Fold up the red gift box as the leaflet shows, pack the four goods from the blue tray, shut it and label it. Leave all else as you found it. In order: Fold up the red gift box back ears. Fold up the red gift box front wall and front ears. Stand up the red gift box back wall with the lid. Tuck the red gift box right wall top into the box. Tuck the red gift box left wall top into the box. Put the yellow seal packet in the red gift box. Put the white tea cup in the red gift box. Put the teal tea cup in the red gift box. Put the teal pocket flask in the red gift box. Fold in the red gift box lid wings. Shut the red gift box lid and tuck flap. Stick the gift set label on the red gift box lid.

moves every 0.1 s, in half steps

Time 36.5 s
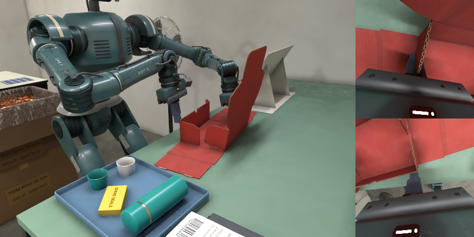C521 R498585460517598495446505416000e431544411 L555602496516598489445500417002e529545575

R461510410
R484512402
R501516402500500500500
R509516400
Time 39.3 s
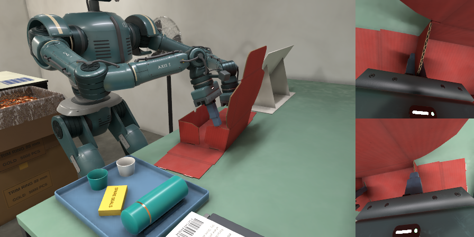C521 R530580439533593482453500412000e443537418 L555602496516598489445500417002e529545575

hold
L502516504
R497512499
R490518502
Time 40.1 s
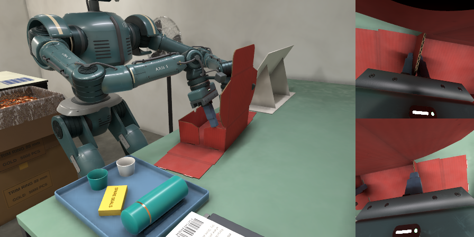C521 R528582441534593482453500412000e442538417 L555602495516598489444500417013e529545575

hold
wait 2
L497520499
R500510496 L497524499
R500494496 L497526499
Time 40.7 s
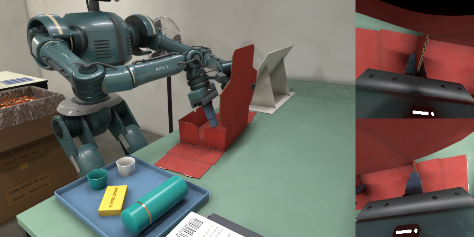C521 R528582441533593482453500412000e442538418 L555602496517598489445500417002e529545575

R496478491
R477476467504500505500
R450490441508500509500
R439508424510500513500
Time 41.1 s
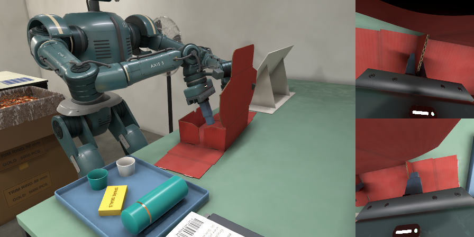C521 R522578435530594485453501412000e437537413 L555602496517598489445500417002e529545575

R439520424509500511500e434504455
R441532425508500509500e434504459
R444540426508500508500
R445544428508498508500
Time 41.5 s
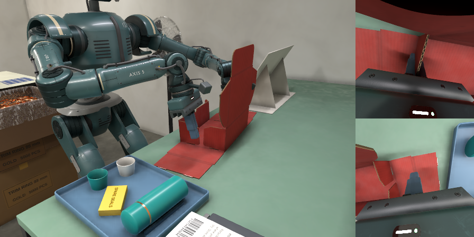C521 R509583419524597491453503412000e424538404 L555602496517598489445500417002e529545575

R445546428508498508500
R446546427506500508500
R451542432506500508500
R468528457504500505500
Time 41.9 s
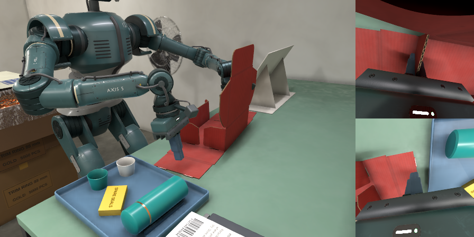C521 R498592405518598496453505412000e413540401 L555602496517598489445500417002e529545575

R488512483
R502504499
hold
R504506498
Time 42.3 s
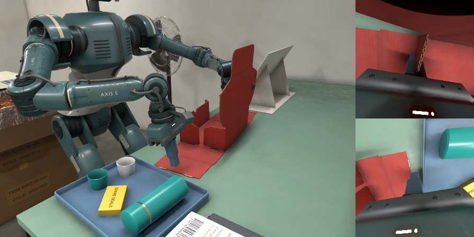C521 R496594403518598496453505412000e411541400 L555602496517598489445500417002e529545575

R502528499
R503552501
R503552501
R502536499
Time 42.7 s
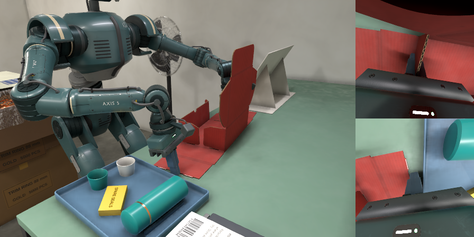C521 R496602403518598496453505412000e411544401 L555602496517598489445500417002e529545575

R501518497
hold
hold
R506504508501502502500
R509500516e509494500
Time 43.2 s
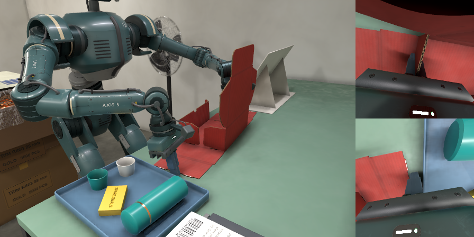C521 R496602403518598496453505412000e411545402 L555602496517598489445500417002e529545575

R509494516
R505484507
R506472508
R507460512
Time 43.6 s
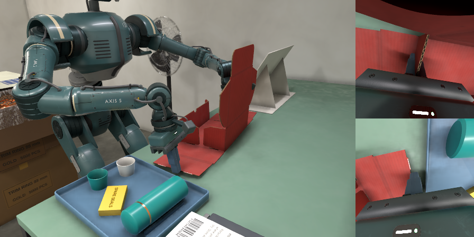C521 R497599405517598496452505412000e412543401 L555602496517598489445500417002e529545575

R513454520
R518450527
R524454540
R530462548502500499512
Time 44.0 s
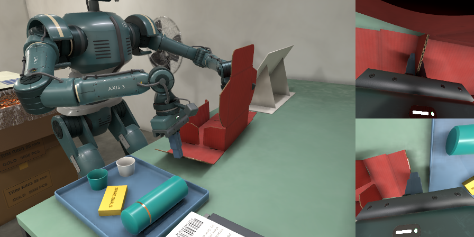C521 R499589409517598495452504412000e415539401 L555602496517598489445500417002e529545575

R531480552
R532498554502498499524
R526520545
R517516530504500498520
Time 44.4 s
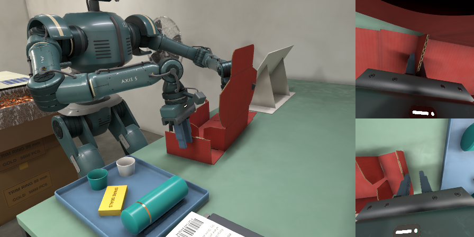C521 R504587418518598496452505412026e422540404 L555602496517598489445500417002e529545575

R508500514515500494500
R506478504525500487519
R511462515531500482500
R522460534531502482519e487502495
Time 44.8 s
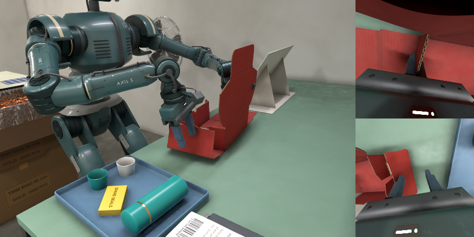C521 R506583421526596510453521414054e418541403 L555602496517598489445500417002e529545575

R531470550531500482500
R536480556530500485517
R535496559523500488500
R534504557516500491500 L497522499502502504500
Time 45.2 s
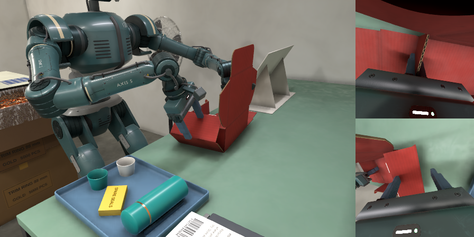C521 R511578431535590527456542420079e419544404 L555602496517598489445500417002e529545575

R532508558508500494497 L497510499507502510500
R533508555501502497488 L497498499509502516500
R531506556495504498500 L497496499508502514500
R529506551488504499500
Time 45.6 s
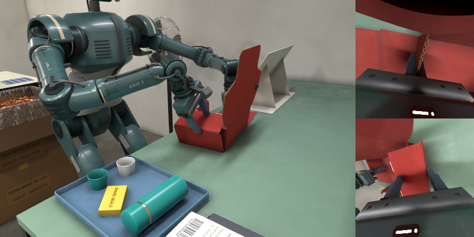C521 R518580444539587530457546423068e425546409 L555601496510599493444500417002e529544572

R516516532481502502500
R505530511475502507494
R497536499474502509500
R496536495472502510489
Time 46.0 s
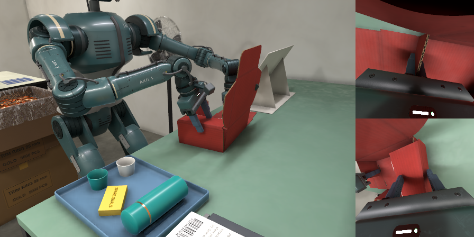C521 R520583448537591517455534418062e431545412 L555601496509599494444500417002e529544572

R495534493472502510500
R495536493474502509487
R490546487474502509500e515496509
R485554480474502511482
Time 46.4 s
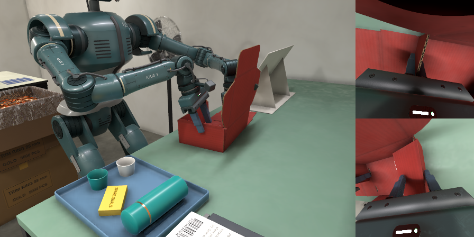C521 R521586449535594499452517414050e435543414 L555601496511599493444500417002e529544572

R482562473473500514500
R482568475473500514479
R493526484476500504500
R486518484478500505494
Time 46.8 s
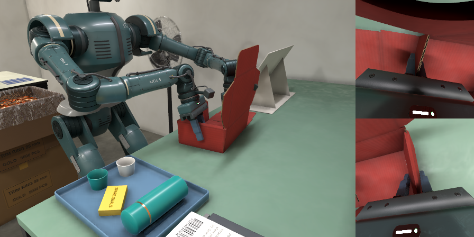C521 R518594445530594483452499412026e437544416 L555601495510599492443500418002e529544572

R488520481485500505500
R490524482492500506500
R494520485495502504500
hold
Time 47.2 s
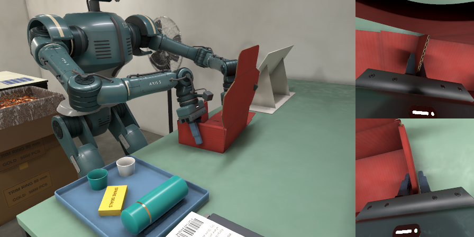C521 R517597444529593477452493413021e437544416 L554601495510599492443499418002e529544572

hold
hold
hold
hold
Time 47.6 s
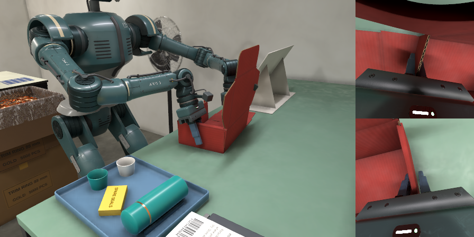C521 R517597443528593476452492413021e437544416 L554601495510599493443499418002e529544572

hold
hold
R498514495
R498526495
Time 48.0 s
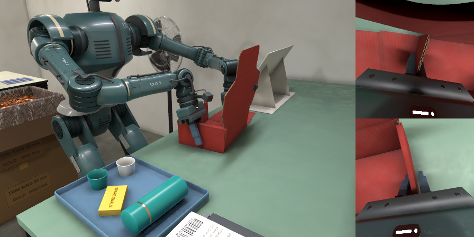C521 R517597443528593476452492413021e437545416 L554601495509599493443499418002e529544572

R498532496
R498538496
R498542496
R498546496
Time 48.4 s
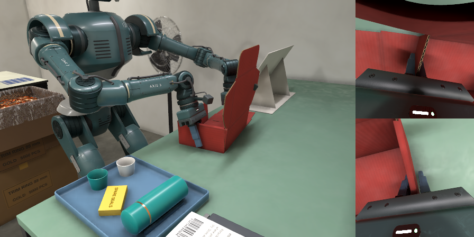C521 R517599443528593477452492413020e437545417 L554601496509599493443500418002e529544572

hold
hold
hold
hold
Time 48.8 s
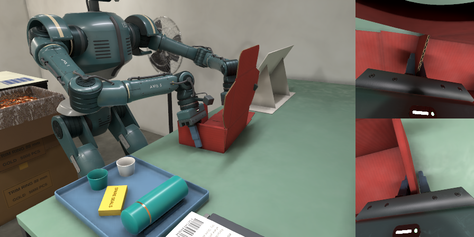C521 R517600444526594478452493413020e438546417 L554601496510599493443499418002e529544572

hold
R501540493497500497493
R502530495499500494500
R503520497503502492480
R504518498505502491500
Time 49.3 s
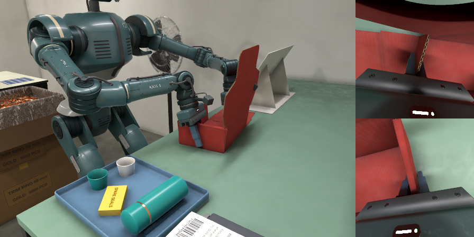C521 R517599444528594481452497412014e437546417 L554601496510599493443499418002e529544572

R504518500505502491500
R504520498503500492500
R504520500
hold
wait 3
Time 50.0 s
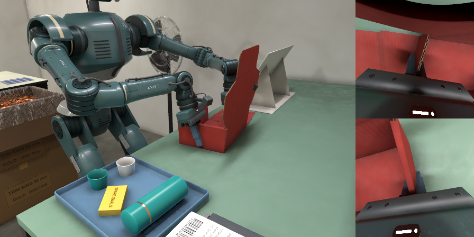C521 R517599444529594483451499413009e436547416 L554601496510599493443500418002e529544572

R504504498491500500511
R501492497484500503500
R499490492486500502500e512484501
R494494487
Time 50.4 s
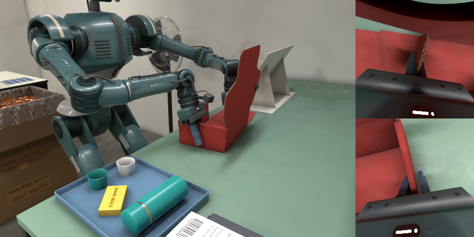C521 R517598444527594477452493413020e438545417 L555601496509599493444500417002e529544572

hold
R497502493
R498510496
R498520496
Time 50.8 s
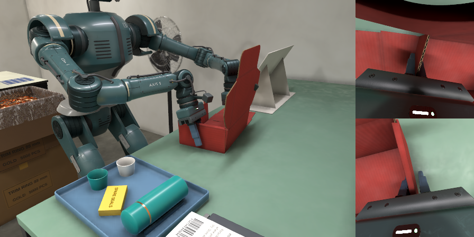C521 R517598443528593476452492413020e437544416 L555601495509599493443499418002e529544572

R498530496
R498536496
R498542496
R498546496
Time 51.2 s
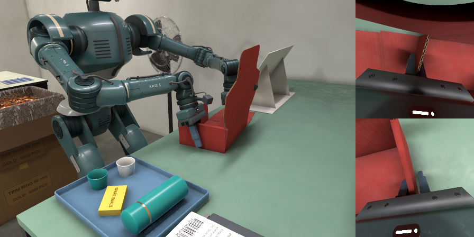C521 R517599443528593477452493413020e437545417 L555601496510599493443500418002e529544572

hold
R499544494
hold
hold
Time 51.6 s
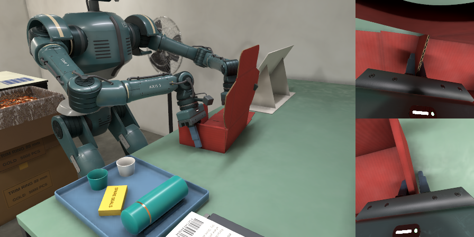C521 R517600443527594478452493412020e437545417 L555601496510599493443500418002e529544572

hold
R501540493495502498494
R503530497500502496500
R505520502503502492480
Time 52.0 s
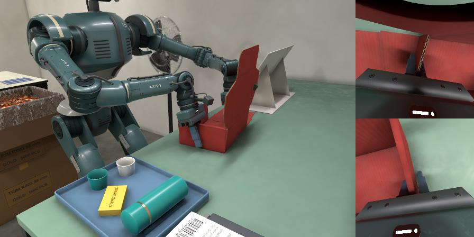C521 R517600444527594480452495412014e437546417 L555601496510599493443500418002e529544572

R505518502505502491500
R504518500501502493500
R504516500499502494500
hold
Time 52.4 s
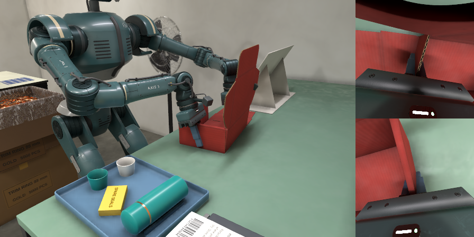C521 R517600444529594483452499412009e436546416 L555601496510599493443500418002e529544572

L503502501
hold
hold
L503496501502498504514
L501484502
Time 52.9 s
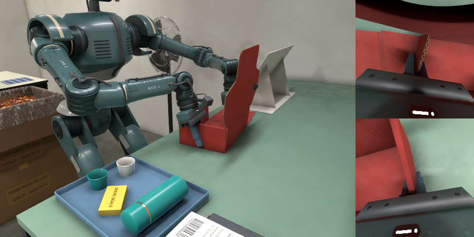C521 R517600444529594483452499412009e436546416 L555600496510599493444500417011e529544572

L497448503
L493414503e513462505
R504510500 L491394504
R504504498 L485398505501502502484
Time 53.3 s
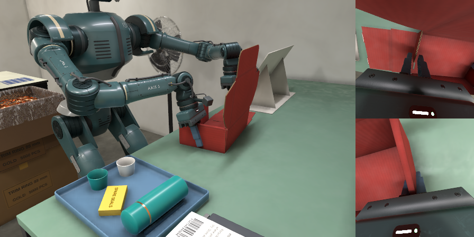C521 R517600444529594483452499412009e436546416 L553582496509599493444499417016e531538573

R498502490499502494500 L462438503498502501500
R489502479499504494500 L437480501496502502500
R474504461498506496500e466496473 L424506501496504502500
R464506448499508498500 L423508499496504500500
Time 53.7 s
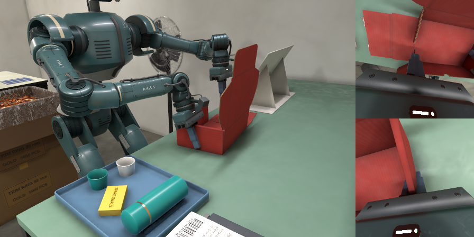C521 R515599441530594482449500414009e432546413 L543577497508599491442497418000e531536576

R457506436499510498500 L423508499494502501500
R455506432499512498500 L423508499494502501500
R455504432499510498500 L423506499494504501500
R458506440499510498500 L423506499495504502500
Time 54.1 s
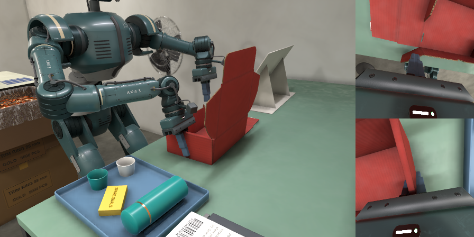C521 R505599426528594480442500418009e422545406 L525578497509599485440493420000e530539578

R468512453 L423508499495504502500
R479516468498504496500 L428508499
R489518479 L454504499496502502500
R494518487497500497500
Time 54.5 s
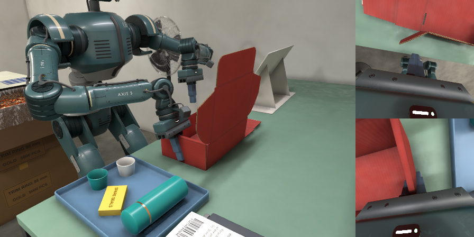C521 R501600422527594480439501420009e416545404 L513579496507598482439490421000e529542577

R496518491 L502502499500500500500
hold
L501500497
L501506497
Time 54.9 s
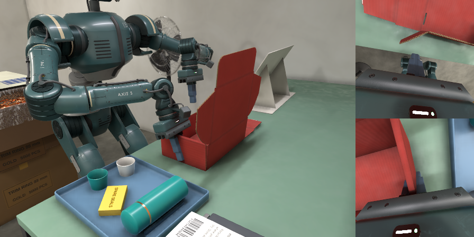C521 R501600422527594480439501421009e416545404 L513579496508598482439490421000e529542577

R500516496 L511534495500502500500
R501516497 L519568494
R502516499 L525584493500504500500e489520516
Re497500499 L531582495
